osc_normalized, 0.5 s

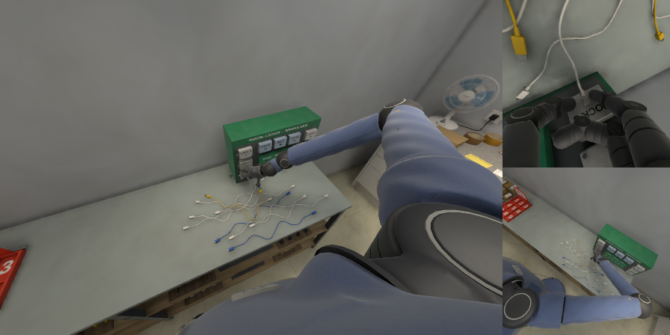R 774 -298 102, 62 21 -76, 23 87 44, 0, tips 0 -29 170, 15 13 178, -15 -25 119. Base. Head -24 47. Camera 130 -41 925, 62 -27 -73, -40 -92 0

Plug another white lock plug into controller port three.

[-0.271, 0.025, 0.269, -0.004, -0.011, 0.077, 1.00, 0.000, 0.000, 0.000, 0.000, 0.000, 0.000, 0.000, 0.000, 0.000, 0.000, 0.000, 0.000, 0.000, 0.000]
